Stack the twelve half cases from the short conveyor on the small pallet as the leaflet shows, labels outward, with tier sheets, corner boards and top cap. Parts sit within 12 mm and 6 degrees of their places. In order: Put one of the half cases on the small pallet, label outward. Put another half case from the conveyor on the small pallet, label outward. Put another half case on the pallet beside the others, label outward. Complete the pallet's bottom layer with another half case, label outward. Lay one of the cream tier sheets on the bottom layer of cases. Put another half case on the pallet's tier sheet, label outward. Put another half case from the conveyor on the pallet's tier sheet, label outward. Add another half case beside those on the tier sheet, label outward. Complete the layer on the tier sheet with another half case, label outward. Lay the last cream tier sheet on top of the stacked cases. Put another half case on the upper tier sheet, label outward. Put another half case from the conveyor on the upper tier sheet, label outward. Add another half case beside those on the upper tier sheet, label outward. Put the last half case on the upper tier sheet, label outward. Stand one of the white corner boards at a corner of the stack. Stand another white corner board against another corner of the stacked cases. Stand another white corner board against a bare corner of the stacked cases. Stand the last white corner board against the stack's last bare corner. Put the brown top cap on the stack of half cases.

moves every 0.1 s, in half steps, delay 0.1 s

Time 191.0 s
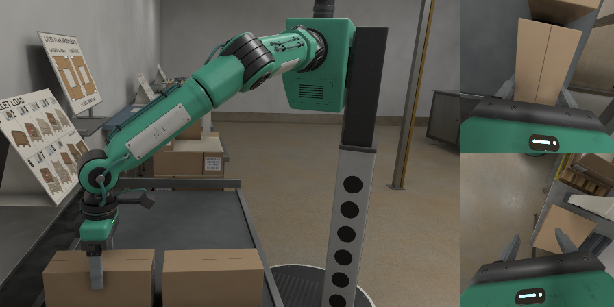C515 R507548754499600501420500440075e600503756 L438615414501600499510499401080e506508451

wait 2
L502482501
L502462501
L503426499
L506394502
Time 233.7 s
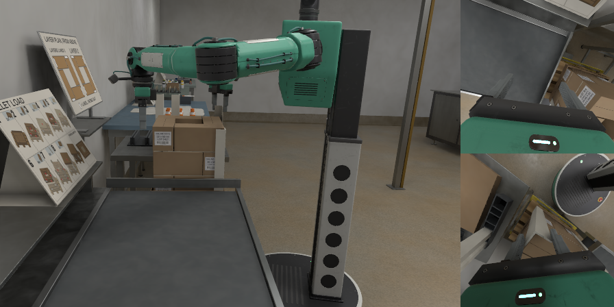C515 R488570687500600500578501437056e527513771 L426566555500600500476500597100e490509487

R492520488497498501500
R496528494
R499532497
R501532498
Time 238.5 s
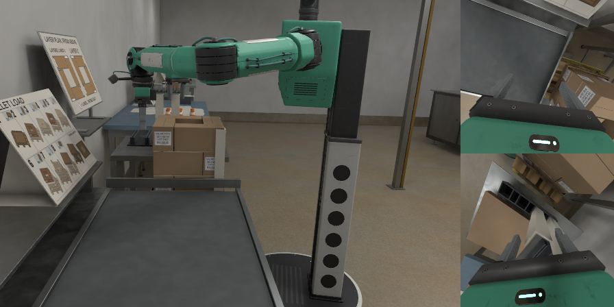C515 R432563718500600501438501422075e514509763 L426566555500600500476500597100e490509487

R502498501500500500476
hold
hold
hold
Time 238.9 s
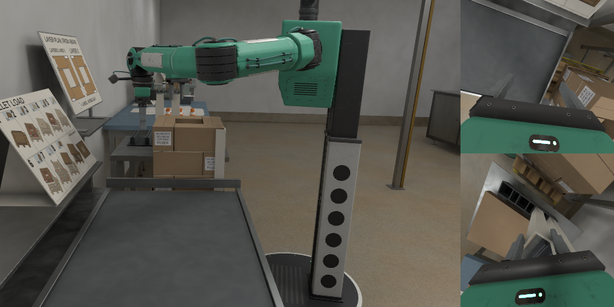C515 R432563718500600501438501422056e514509763 L426566555500600500476500597100e490509487

hold
R502498501500500500493
R502498501500500500504
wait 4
R503478499
R503454499e493478497
R503416499e491464496
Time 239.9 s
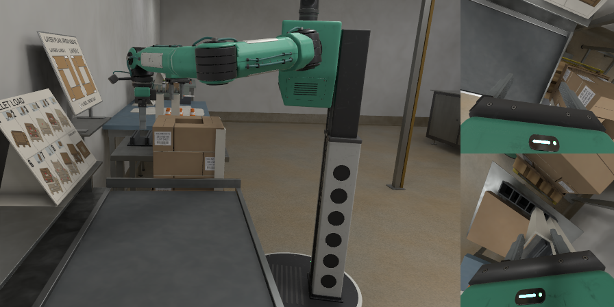C515 R432562718500600501438501422056e514509763 L426566555500600500476500597100e490509487

R503390499e491454496
R500382496500492500500
R497402490500480500500
R490436483500462500500
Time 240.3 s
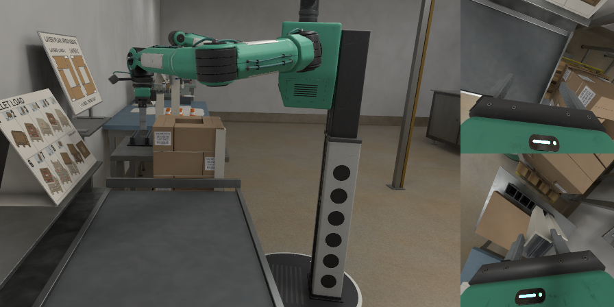C515 R432542718500600501440501420056e513500762 L426567555500600500476500597100e490511487

R485472477500446500500
R483496472502434501500
R481506467502428501500e473498476
R480510464502426501500e474500474
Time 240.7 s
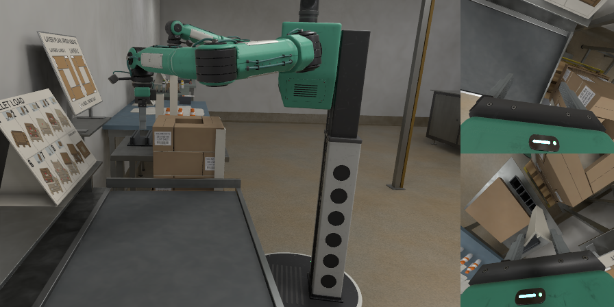C515 R428533713500600501472501404056e508497758 L426566555500600500476500597100e490510487

R481510467502426501500e472498472
R483514467502426501500
R479508466500426500500
R479508466500426500500
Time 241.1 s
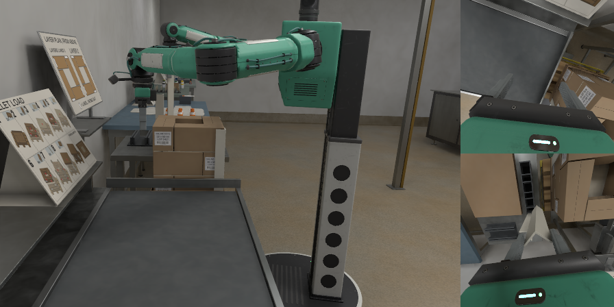C515 R423536705499600501533501406056e501497752 L426566555500600500476500597100e490510487

R481510467502426501500
R482510469501426503500e473500470
R482512469502426501500e479500472
R482518474500426500500e477506471
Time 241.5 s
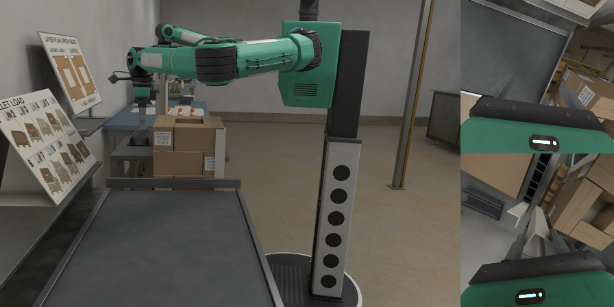C515 R419538698499600501573501432056e498497748 L426566555500600500476500597100e490510487

R485524477500426500500e482512476
R488530482502424501500e485514479
R491532486502424501500e488512482
R490534487502426501500
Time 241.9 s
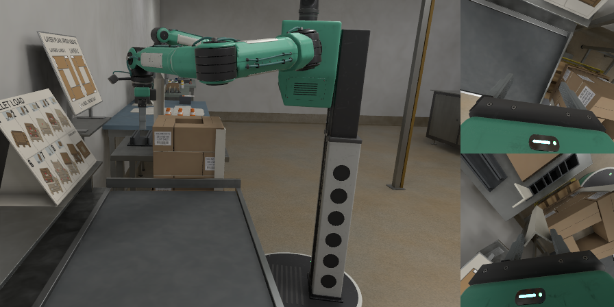C515 R415544693499600500598501480056e494499743 L426566555500600500476500597100e490509487

R490536487502426501500
R491536486500426500500
R490536487500426500500
R491534486501428503500
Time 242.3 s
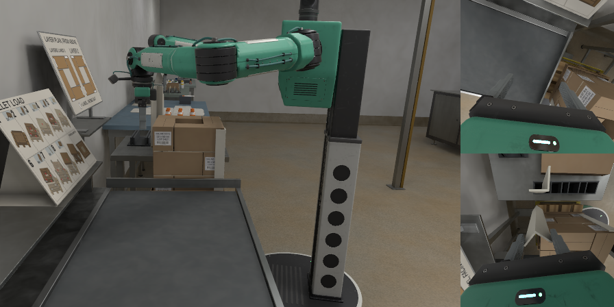C515 R412552690499600500594501534056e492502740 L426566555500600500476500597100e490510487

R496538483502432501500e488512480
R504538480502450501500
R512542475500468500500
R520546471500484500500
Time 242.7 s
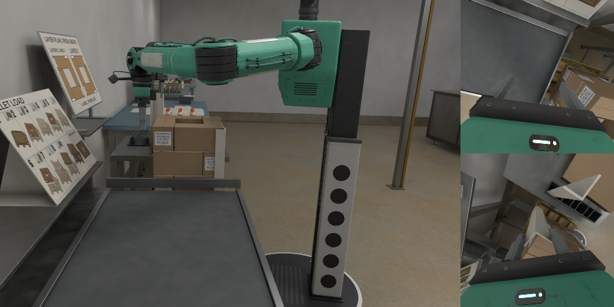C515 R411560687499600500568500573056e491505737 L426566555500600500476500597100e490509487

R524544471
R522532477
R517520485
R507508494
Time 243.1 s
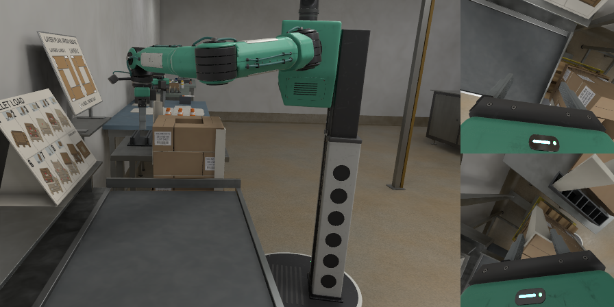C515 R415569681499600500563500578056e491510737 L426566555500600500476500597100e490509487

R504502500498498499500
R504498501
hold
hold
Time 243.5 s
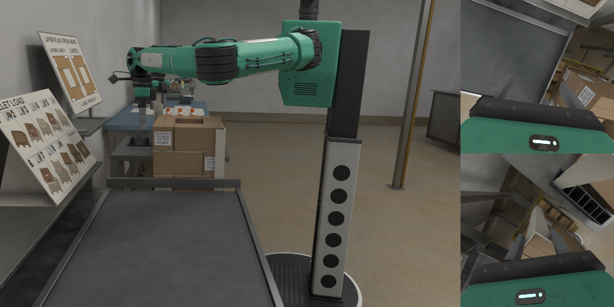C515 R416571680500600499562501578056e491511737 L426566555500600500476500597100e490509487

hold
R505500498
R511502494499500497500
R517506490498500495500
R519512490498498495500
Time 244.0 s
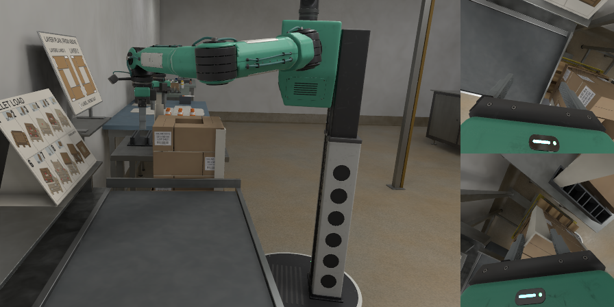C515 R417571679501600499562500578056e491512737 L426566555500600500476500597100e490509487

R514520493
R508526497499500497500
R504530500500500500500
R504532500e497512492
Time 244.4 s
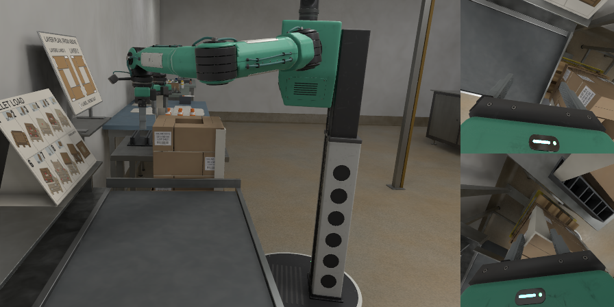C515 R419576677504600498562499578056e491514736 L426566555500600500476500597100e490509487

R504532501501500503500e500510496
R504528501
R504524501
R502516501
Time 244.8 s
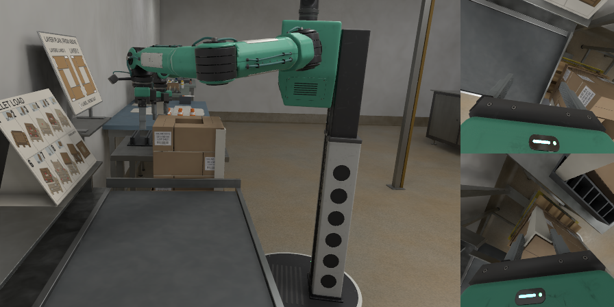C515 R419583677502600499562499579056e491517736 L426566555500600500476500597100e490509487

R502506501
R504500501502500501500
hold
hold
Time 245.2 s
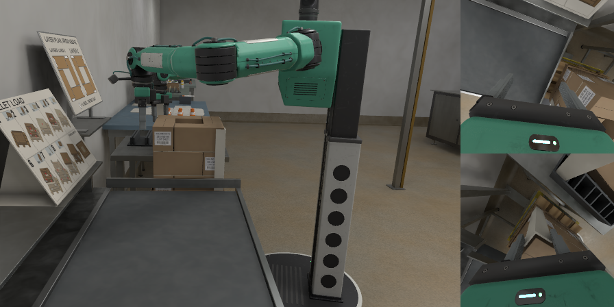C515 R419585677502600499562499579056e491518735 L426566555500600500476500597100e490509487

hold
hold
hold
R503498503
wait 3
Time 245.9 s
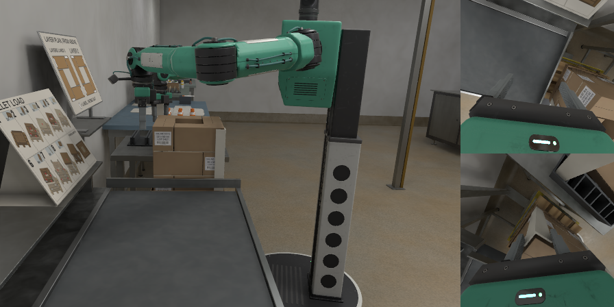C515 R419585677502600499562499579056e491518736 L426566555500600500476500597100e490509487

R501498503500500500519
R501496503
hold
R504494501
R504484500
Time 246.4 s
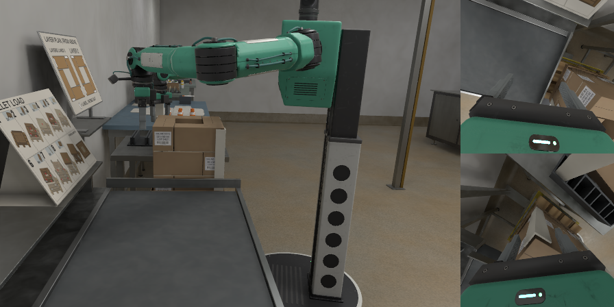C515 R419584677502600499562499579075e491518736 L426566555500600500476500597100e490509487

R502468501
R502442507
R500420515
R497406535
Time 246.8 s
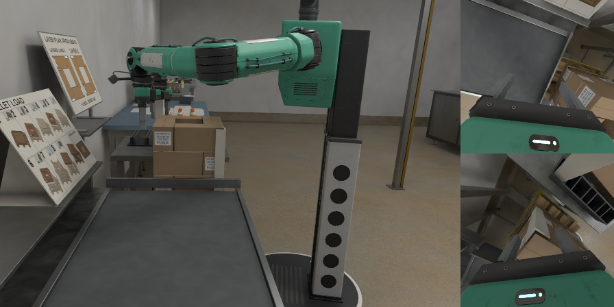C515 R419578678502600499562499579075e491515737 L426566555500600500476500597100e490509487

R492404559e508450523
R488412585500502500500e514452529
R483424603e520458531
R482438611
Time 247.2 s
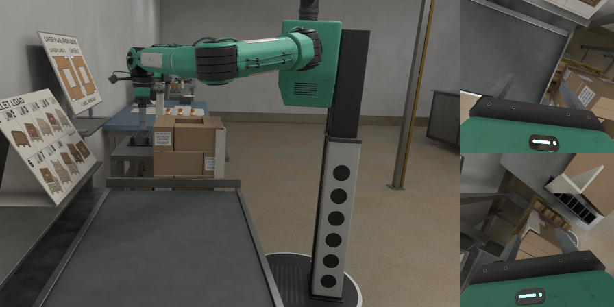C515 R417557692502600499563499578075e495503744 L426566555500600500476500597100e490510487

R483446609502500501500
R486464589
R492482564
R496496537
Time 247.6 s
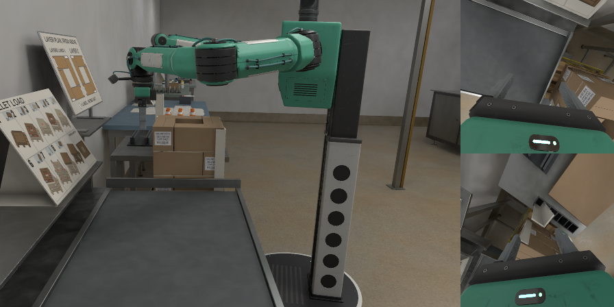C515 R413548711502600500563499578075e498500748 L426566555500600500476500597100e490510487

R500506517
R500506506
hold
R503498499
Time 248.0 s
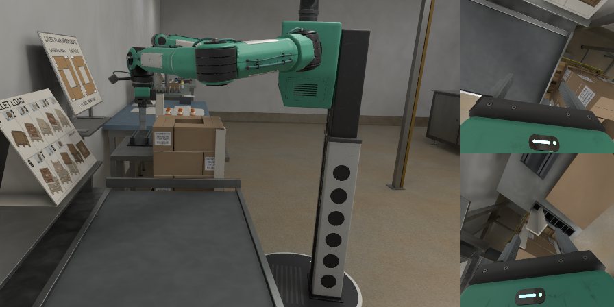C515 R412549716502600500562499578075e499500749 L426566555500600500476500597100e490510487

hold
hold
hold
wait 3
R504508500499502502500
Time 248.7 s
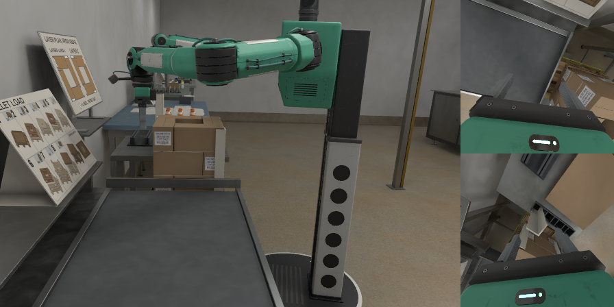C515 R412549716502600500563499578075e499500749 L426566555500600500476500597100e490510487

R504520500
R503534499
R503542499
R503544499
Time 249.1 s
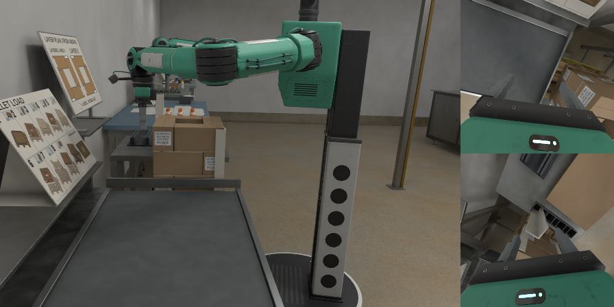C515 R412555716501600500563500577075e499503749 L426566555500600500476500597100e490510487

R503542499e498514495
R503530499
R502516501
hold
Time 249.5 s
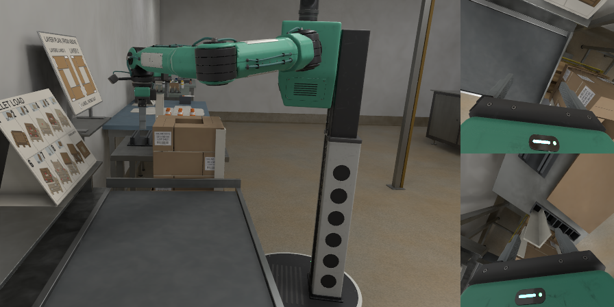C515 R412562715501600500563500577075e499505749 L426566555500600500476500597100e490510487

hold
R504498500500500500476
hold
hold
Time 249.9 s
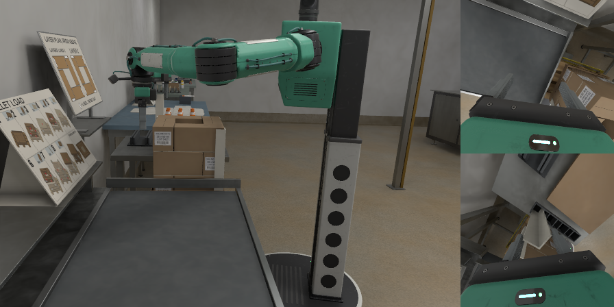C515 R412563715501600500563500577056e499506749 L426566555500600500476500597100e490510487

R502498501
hold
R502498501500500500493
R502498501500500500504
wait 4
R504482500
R504458500
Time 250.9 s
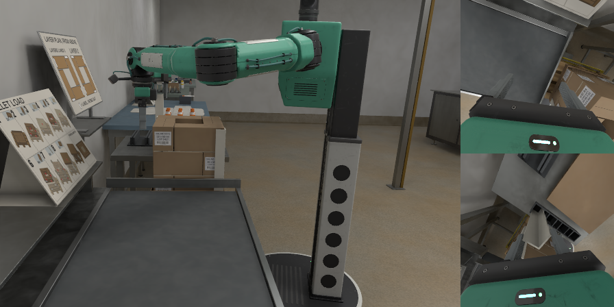C515 R412563715501600500563499577056e499505749 L426566555500600500476500597100e490510487

R502422501
R501398498
R500390489500504500500
R494404476500510500500e479454472
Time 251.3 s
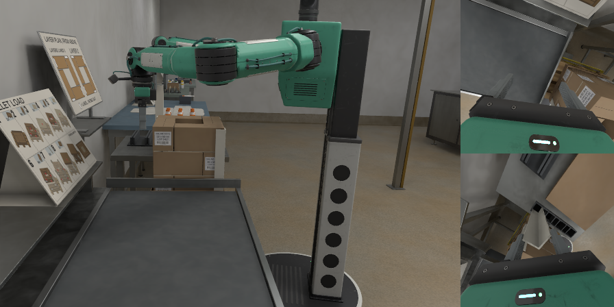C515 R412546715501600500563500577056e498498748 L426566555500600500476500597100e490510487

R483438450500524500500e469464458
R473476421500536500500
R468510397500544500500
R470528385500548500500
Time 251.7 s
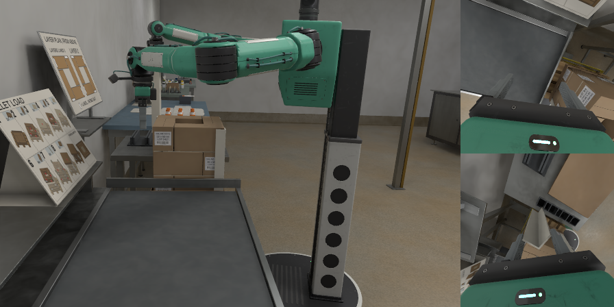C515 R407536703501600500578499563056e491494738 L426566555500600500476500597100e490509487

R483532379499552502500
R497530378499552502500e463512430
R510528377498552499500
R517528376498552499500
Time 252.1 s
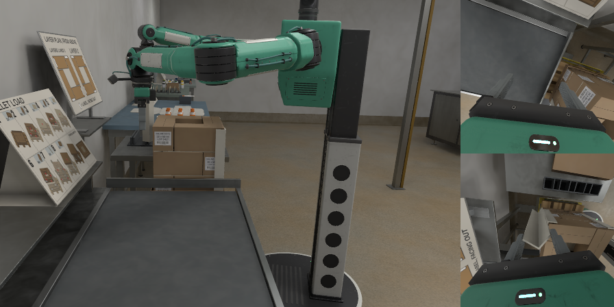C515 R403542680501600500594500534056e484496727 L426567555500600500476500597100e490509487

R520532373500554500500
R517530376500552500500e475518421
R517530376498552499500e479514418
R518528378498552499500
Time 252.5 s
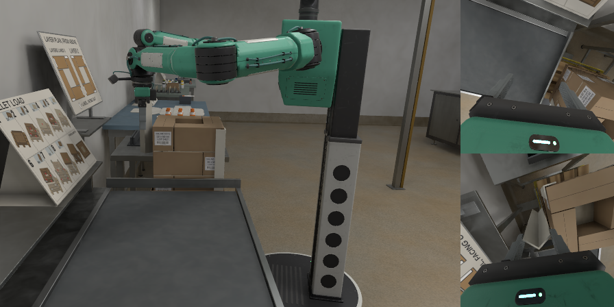C515 R407549650501600500600499492056e478500708 L426567555500600500476500597100e490509487

R519528376500552500500
R519528376499552502500
R525532377499550502500
R530536385500544500500e499518405
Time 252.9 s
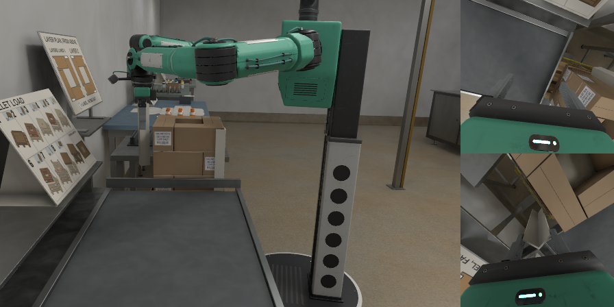C515 R410556623500600500589500455056e475505688 L426566555500600500476500597100e490509487

R539540406500532500500e504520431
R547542435497520501500e503528465
R547542473e501532496
R542538504e502528518
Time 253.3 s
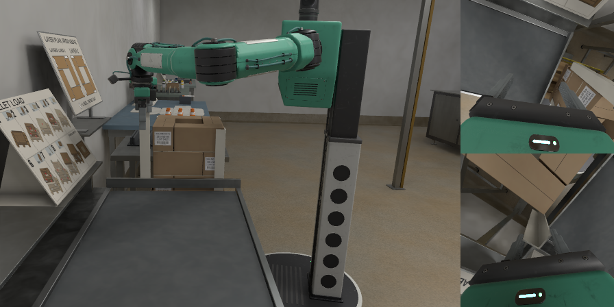C515 R417564605500600500578500438056e475508680 L426567555500600500476500597100e490509487

R528524517e500514522
R517514517e500510515
R509504510
hold
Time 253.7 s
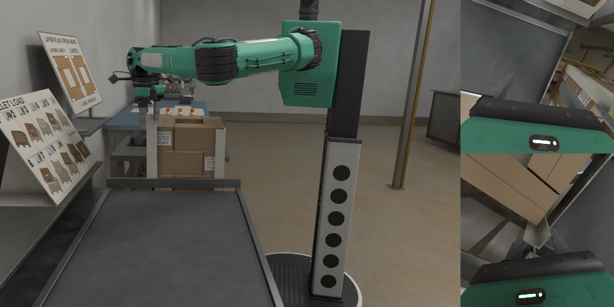C515 R423570607500600499578499437056e476512686 L426566555500600500476500597100e490509487

hold
hold
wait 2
R503496503
hold
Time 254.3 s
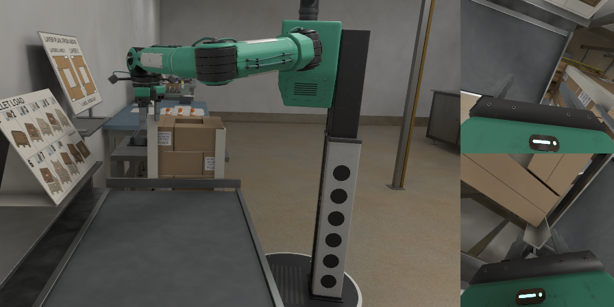C515 R423570607500600499578499437056e476512686 L426566555500600500476500597100e490509487

hold
hold
R506500507503502499500
R508502512505502498500
R513506516505502498500
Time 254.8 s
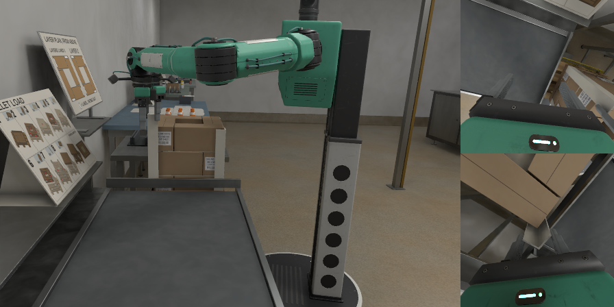C515 R424571608501600500578500437056e476512686 L426566555500600500476500597100e490509487

R515512517505500498500
R512522513503500497500
R508528507
R505530504
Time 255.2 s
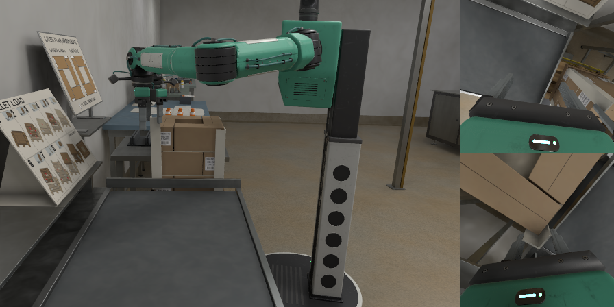C515 R426574610503600503577500436056e476514687 L426566555500600500476500597100e490509487

R503530503499500502500
R503530503
R505530504
R503522503499500502500
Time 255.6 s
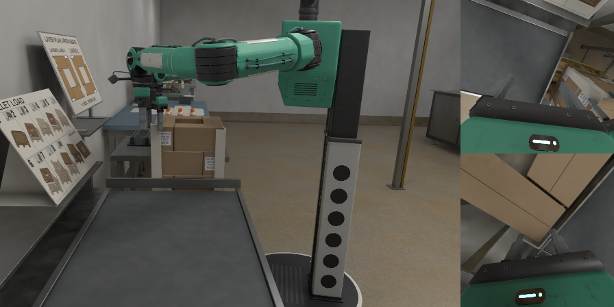C515 R426581611502600502577500436056e477518687 L426566555500600500476500597100e490509487

R501514503
R504506501
R504502501
hold
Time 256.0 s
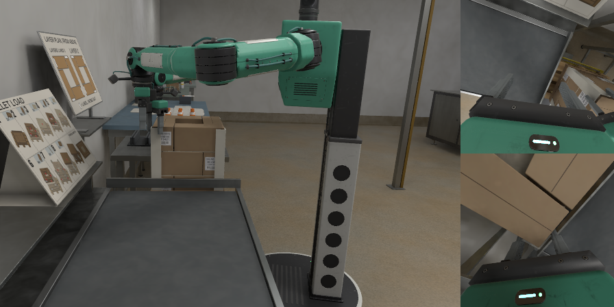C515 R426584611501600502577501436056e477520688 L426566555500600500476500597100e490509487

hold
R502498501
hold
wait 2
R503498503500500500519
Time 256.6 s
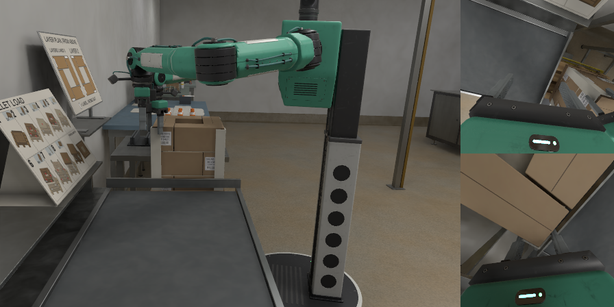C515 R426584611501600502577501436056e477520687 L426567555500600500476500597100e490509487

hold
hold
R504500501
hold
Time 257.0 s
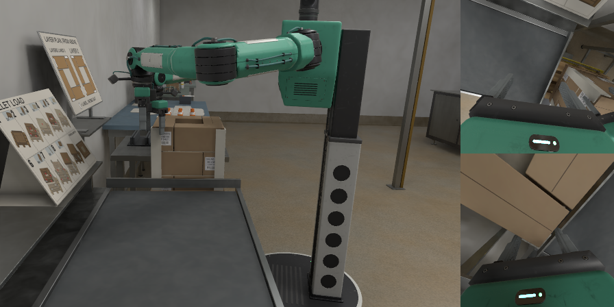C515 R426584611501600502577501436075e477520687 L426566555500600500476500597100e490509487

R504498501
R502494501497500501500
R502482501
R503466503500500500500
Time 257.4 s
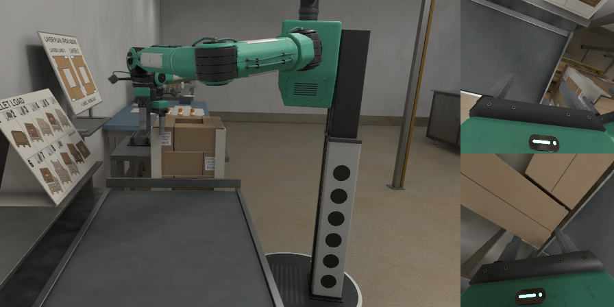C515 R426584611501600502577500436075e477520688 L426566555500600500476500597100e490509487

R507438503
R514412503500502500535
R541412505500508500500
R574432510500516500500e500472543
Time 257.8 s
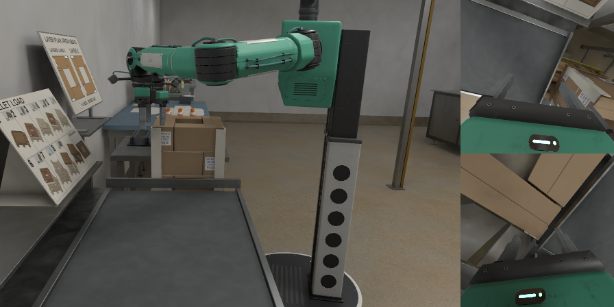C515 R427572611501600502577500436076e476515690 L426566555500600500476500597100e490509487

R606464514498522499500
R629486517498526499500
R640500517498528499500
R642502517500530500500e512520541
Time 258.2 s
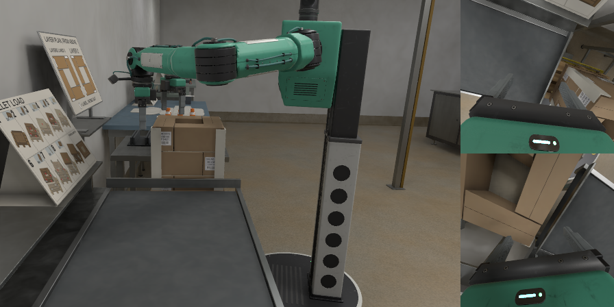C515 R451563614500600501565500424110e478514704 L426566555500600500476500597100e490510487

R640502517500530500500e511518537
R640502515498530499500e510520523
R638502516499528497500
R633502516499528497500
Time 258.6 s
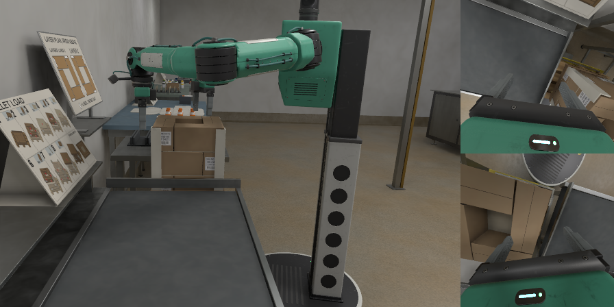C515 R476563616499600500549500413110e480516709 L426566555500600500476500597100e490509487

R606502514499522497500
R575502510499516497500
R541502505
R518500503
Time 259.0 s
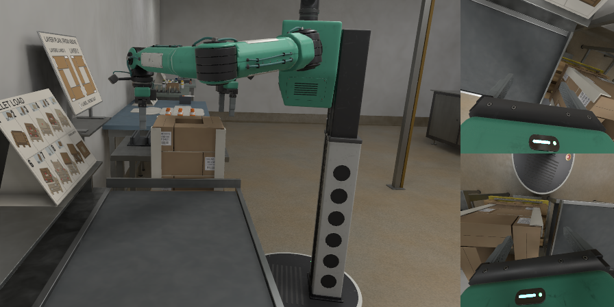C515 R498563619500600499534499406110e481521710 L426566555500600500476500597100e490509487

hold
hold
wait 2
R502500501
R503500499
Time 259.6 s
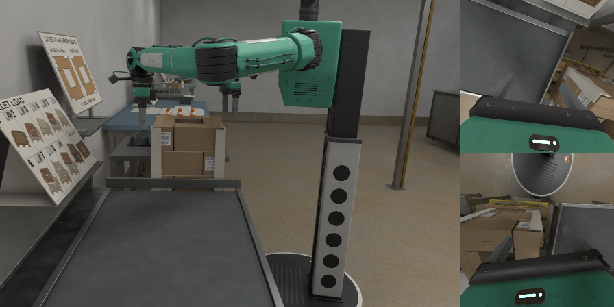C515 R500563619500600499533499406110e481521710 L426566555500600500476500597100e490509487

hold
hold
hold
B500499500
B502495499
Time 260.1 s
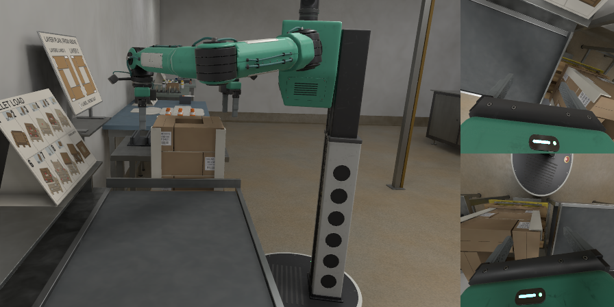C515 R500563619500600499533499406110e481521709 L426566555500600500476500597100e490509487

B504488497
B507480495
B509473493
B512466491
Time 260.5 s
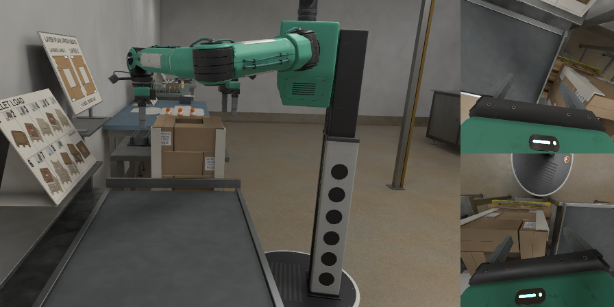C515 R498563628500600499532499405110e481521719 L424566565500600500478500597100e486509497

B514459489
B516453488
B517447486
B519442485
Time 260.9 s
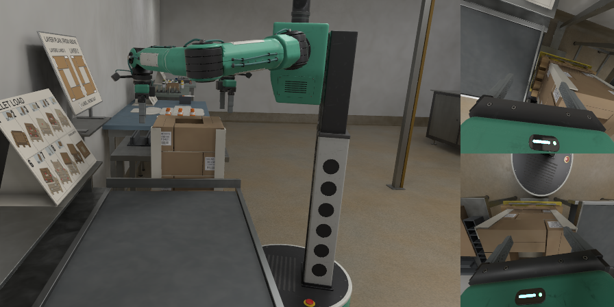C515 R495563651500600499529499404110e481521743 L418567591500600500481500598100e478509520

B520439484
B521435484
B522432483
B523431482
